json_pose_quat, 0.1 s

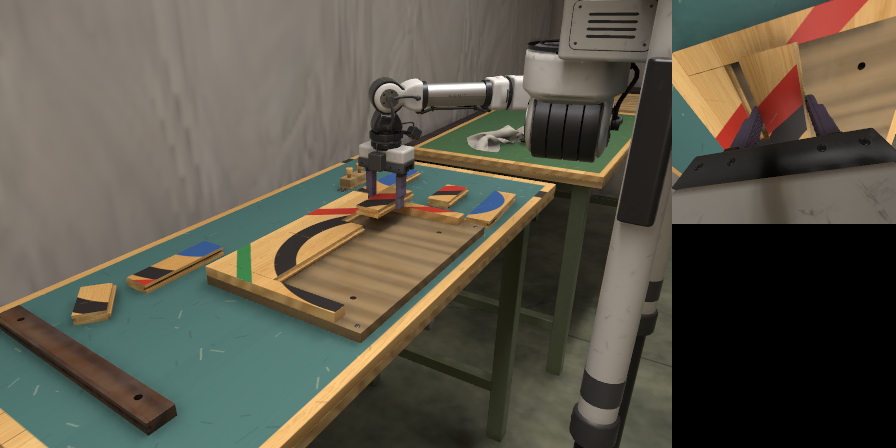R 625 -140 72, 0 -1 -100, -100 1 0, 59. Base. Camera 46 816 488, 55 -74 -39, -81 -59 -3
{"arm": {"position": [0.625, -0.140, 0.072], "rotation": [0.001, 0.702, -0.712, 0.003], "gripper": 0.059}, "base": [0.000, 0.000, 0.000]}

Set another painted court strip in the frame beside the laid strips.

{"arm": {"position": [0.601, -0.135, 0.064], "rotation": [0.003, 0.704, -0.710, 0.000], "gripper": 0.049}}
